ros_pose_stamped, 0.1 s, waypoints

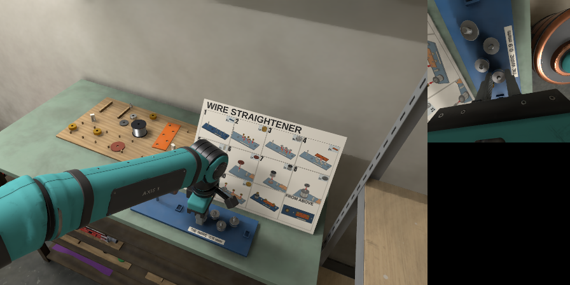R 447 -358 43, 0 0 -100, -93 37 0, 27. Camera -41 -347 763, 74 -4 -67, 1 -100 7
pose: {position: {x: 0.4470, y: -0.3583, z: 0.0433}, orientation: {x: 0.563, y: -0.827, z: -0.001, w: 0.000}}
gripper: {position: 0.0269}

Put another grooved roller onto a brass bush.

pose: {position: {x: 0.4471, y: -0.3586, z: 0.0371}, orientation: {x: 0.561, y: -0.828, z: 0.000, w: 0.000}}
gripper: {position: 0.0178}
